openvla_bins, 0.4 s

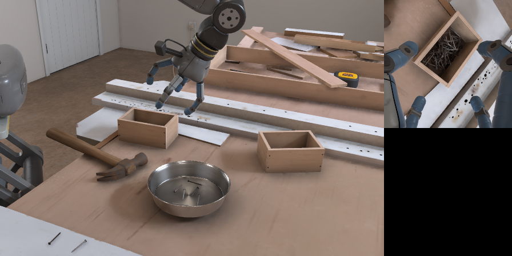R -50 -73 901, -53 67 52, 34 -40 85, 92, tips 0 -53 123, 53 0 123, 0 53 123, -53 0 123. Camera 442, 2 -90 -43

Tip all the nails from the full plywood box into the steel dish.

124 141 136 128 128 128 188 128 128 128 128 128 128 128 128 128 128 128 128
